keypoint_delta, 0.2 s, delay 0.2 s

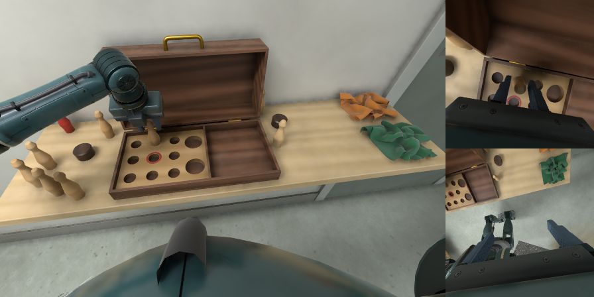R 302 -16 268, 0 100 0, 99 0 14, 110. L -202 381 427, -4 94 34, 99 0 13, 36. Base. Head -8 48. Camera 1314, 0 74 67, 100 0 0

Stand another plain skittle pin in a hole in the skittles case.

L499467499 B500500500 E500500
